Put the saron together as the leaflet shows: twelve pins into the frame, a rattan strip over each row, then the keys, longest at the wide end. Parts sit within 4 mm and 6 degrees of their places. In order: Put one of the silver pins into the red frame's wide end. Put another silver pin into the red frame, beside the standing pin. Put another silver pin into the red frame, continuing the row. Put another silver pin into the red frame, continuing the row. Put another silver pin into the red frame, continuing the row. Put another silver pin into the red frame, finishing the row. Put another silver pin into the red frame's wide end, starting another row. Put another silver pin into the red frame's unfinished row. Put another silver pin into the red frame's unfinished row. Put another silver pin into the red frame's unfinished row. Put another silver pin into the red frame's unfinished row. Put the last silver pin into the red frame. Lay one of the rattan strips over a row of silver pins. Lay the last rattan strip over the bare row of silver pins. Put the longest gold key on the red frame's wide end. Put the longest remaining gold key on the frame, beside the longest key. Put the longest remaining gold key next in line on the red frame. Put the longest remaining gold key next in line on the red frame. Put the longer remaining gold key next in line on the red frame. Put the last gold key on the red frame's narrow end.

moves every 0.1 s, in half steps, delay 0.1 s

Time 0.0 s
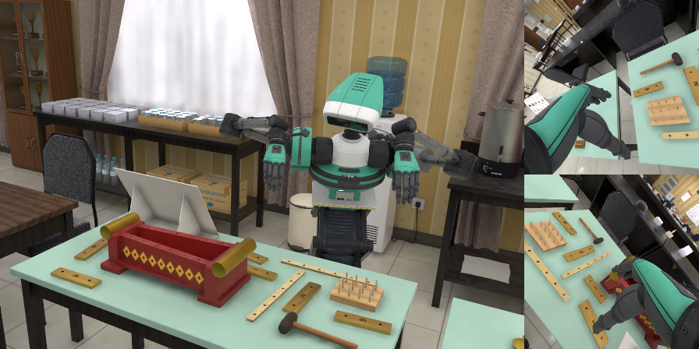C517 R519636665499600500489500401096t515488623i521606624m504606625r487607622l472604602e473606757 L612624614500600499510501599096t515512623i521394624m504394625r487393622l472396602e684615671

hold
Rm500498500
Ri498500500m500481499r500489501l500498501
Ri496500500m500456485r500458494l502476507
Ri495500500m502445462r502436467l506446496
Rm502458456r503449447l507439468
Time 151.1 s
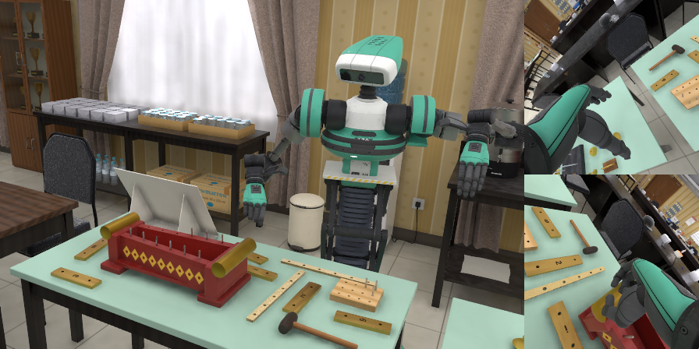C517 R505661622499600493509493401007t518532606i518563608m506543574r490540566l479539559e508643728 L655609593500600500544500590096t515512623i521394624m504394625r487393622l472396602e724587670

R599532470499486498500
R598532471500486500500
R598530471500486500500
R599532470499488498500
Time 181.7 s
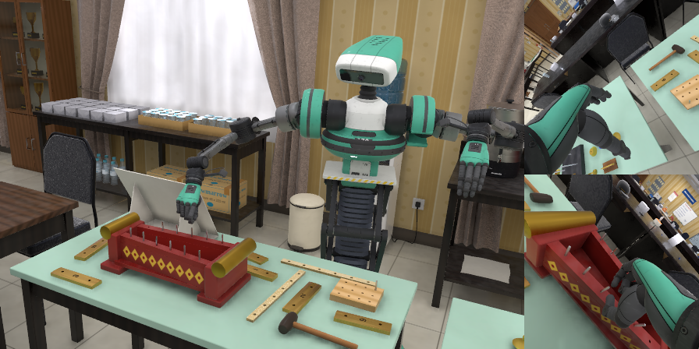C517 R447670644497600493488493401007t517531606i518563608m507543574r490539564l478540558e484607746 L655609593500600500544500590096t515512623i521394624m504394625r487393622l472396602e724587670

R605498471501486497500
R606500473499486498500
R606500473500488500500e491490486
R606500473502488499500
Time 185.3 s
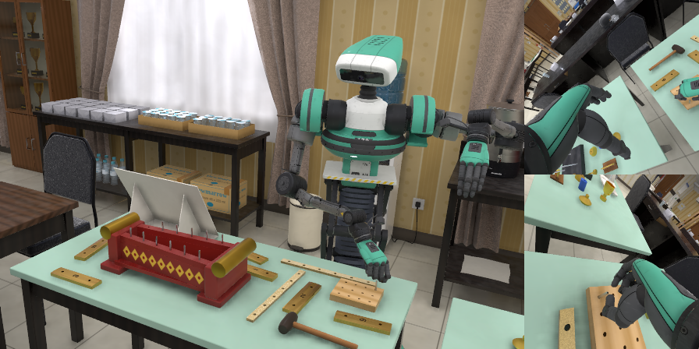C517 R600701605502600496549495413007t517531606i518563608m507543574r490540566l479539560e534649693 L655609593500600500544500590096t515512623i521394624m504394625r487393622l472396602e724587670

R500526500
R500514500
R500504500
hold
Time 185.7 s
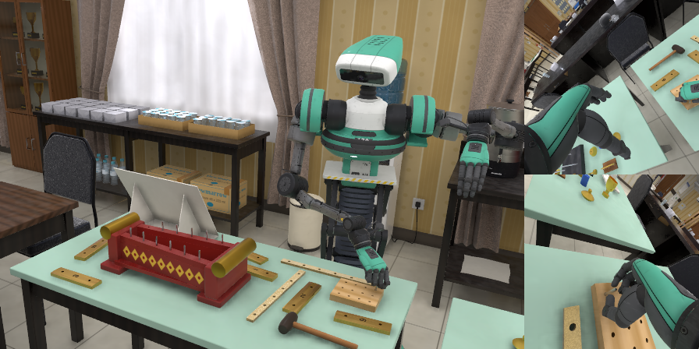C517 R600707605502600496549495413007t517531606i518563608m507543574r490540566l479539560e535649694 L655609593500600500544500590096t515512623i521394624m504394625r487393622l472396602e724587670

Rt500503500i500497500
Rt500505500i500495500
hold
Ri501495500
Ri501495500
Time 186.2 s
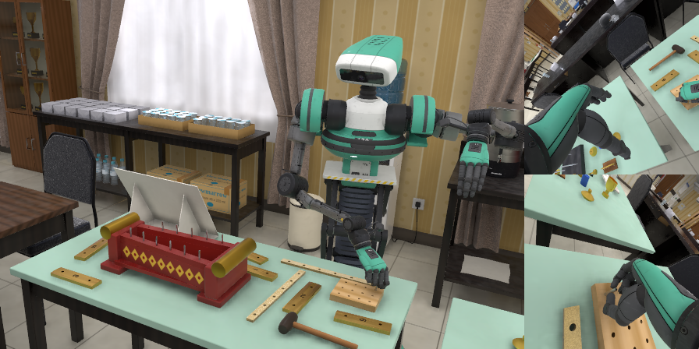C517 R600707605502600496549495413001t517535606i518559608m507543574r490540566l479539560e535649694 L655609593500600500544500590096t515512623i521394624m504394625r487393622l472396602e724587670

Rt500501500i501495500
Rt500502500i500495500
Rt500499499i500499499
Rt501502498i501498498m500500498r500500498l500500498
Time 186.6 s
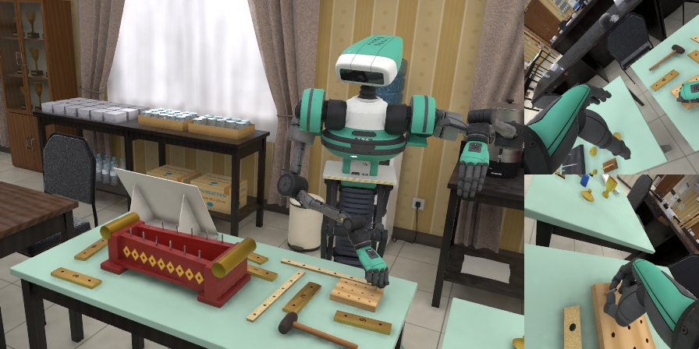C517 R600707605502600496549495413000t517536607i519554608m507543574r490540566l479539560e535649694 L655609593500600500544500590096t515512623i521394624m504394625r487393622l472396602e724587670

Rm500500497r500500497
Rt501504498i501496498m500500497l501500497
Ri500496499m500500497r500500497
Rm500500497r500500497l501500497
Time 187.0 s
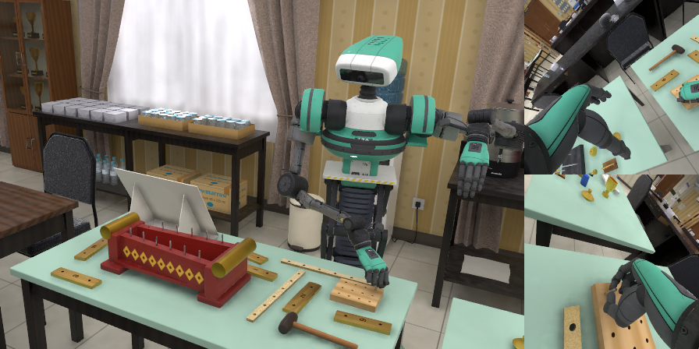C517 R600707605502600496549495413000t518536606i520554607m507543571r491540563l479539558e535649694 L655609593500600500544500590096t515512623i521394624m504394625r487393622l472396602e724587670

Rm500500497
Rm500500497r499500497l500500498
R500496500m500500497l500501498
R500480500
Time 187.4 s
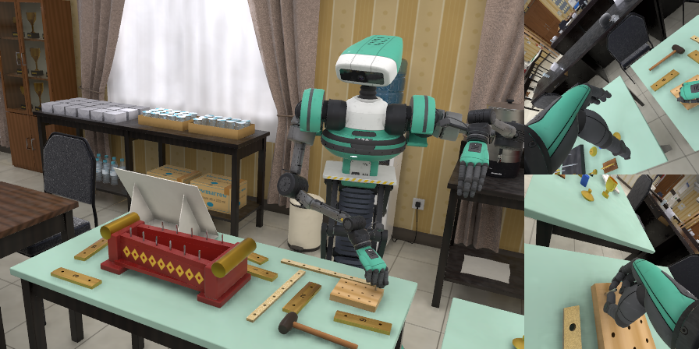C517 R600707605502600496549495413000t518536606i519553608m507543568r490540560l479539555e535649694 L655609593500600500544500590096t515512623i521394624m504394625r487393622l472396602e724587670

R498462501m500501498r500501499
R497446502r500501499l500501499
R492438503
R473442505500502500500
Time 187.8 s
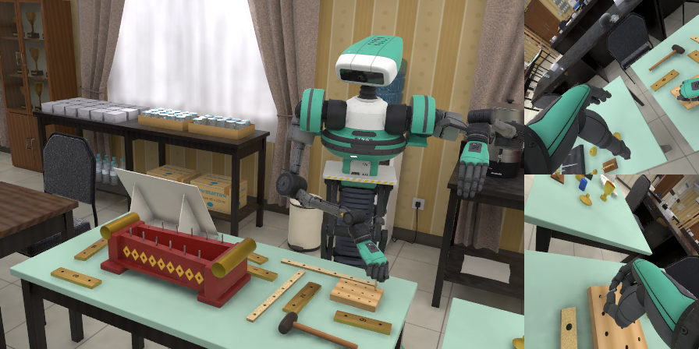C517 R600700605502600496549495413000t518536606i519553608m507544565r490541559l479540553e534649694 L655609593500600500544500590096t515512623i521394624m504394625r487393622l472396602e724587670

R450450510500506500500r500501499
R425460519503512501500
R406464524503514501500
R400468525502514499500
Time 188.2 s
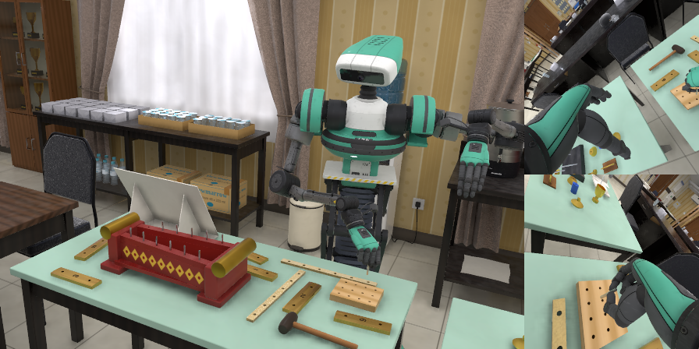C517 R590688607502600496545495411000t518536606i519553608m507544565r490542558l478541553e526648697 L655610593500600500544500590096t515512623i521394624m504394625r487393622l472396602e724587670

R399470524500516500500
R397470525501516502500
R397470525503516501500
R397470525502514499500e433464545
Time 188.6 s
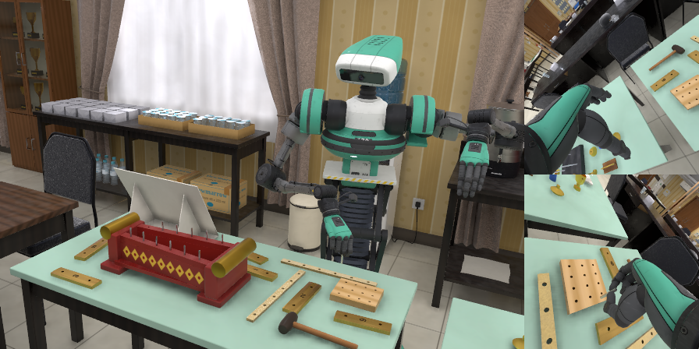C517 R569681612501600495534495406000t518536606i519553608m507544565r490542557l478541553e513644707 L655609593500600500544500590096t515512623i521394624m504394625r487393622l472396602e724587670

R397470525500514500500e435458546
R397470525501516502500
R400470525503516501500
R400470525502516499500
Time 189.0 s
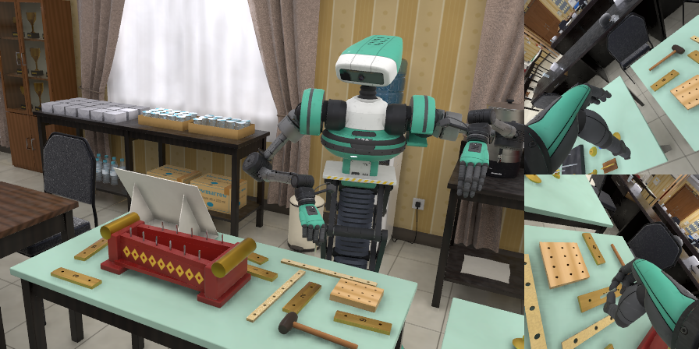C517 R547675618501600495523495403000t518536606i519553608m507544565r490542557l478541553e499636717 L655609593500600500544500590096t515512623i521394624m504394625r487393622l472396602e724587670

R399470524500514500500
R397470525501514502500
R397470525503516501500
R397472525503516501500
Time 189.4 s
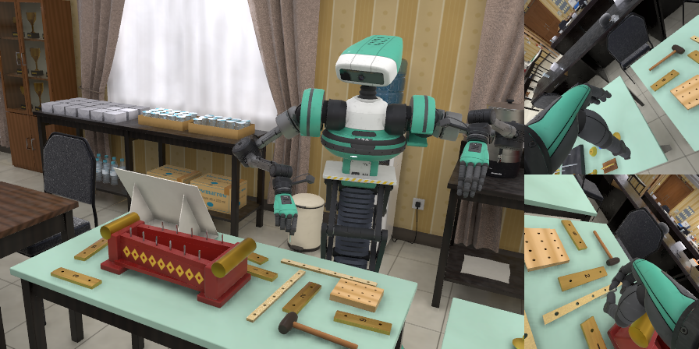C517 R525668623501600495512495401000t518536606i519553608m507544565r490542557l478541553e488623728 L655609593500600500544500590096t515512623i521394624m504394625r487393622l472396602e724587670

R397476525500516500500
R397478525500516500500e486448545
R396482526501516502500e502478544
R393486525501518502500
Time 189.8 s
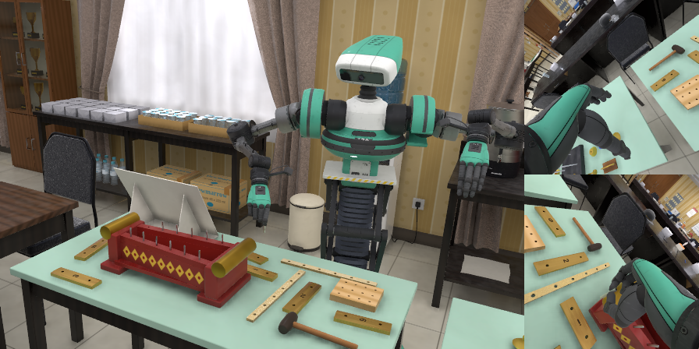C517 R503662628501600495501495400000t518536606i519553608m507544565r490542557l478541553e483609737 L655610593500600500544500590096t515512623i521394624m504394625r487393622l472396602e724587670

R393490525501518502500
R393496525501518502500
R393500525501520502500
R394502527503520501500t500503499i501496497r500501500
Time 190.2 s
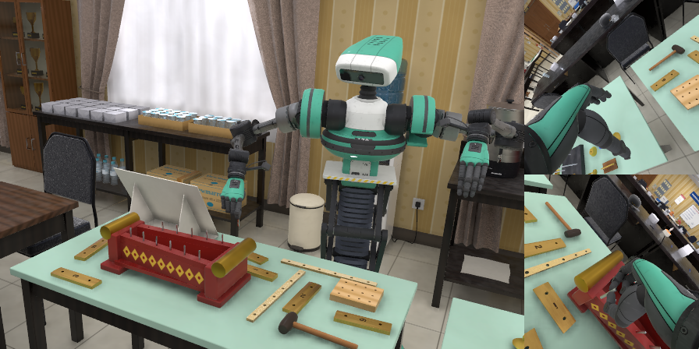C517 R481660634500600495488495401000t518536606i519553608m507544565r490542557l478541553e485610745 L655609593500600500544500590096t515512623i521394624m504394625r487393622l472396602e724587670

R394500527501518502500
R393500525500518500500e498496501
R393500525500520500500e495492496
R393500525501520502500e492490491
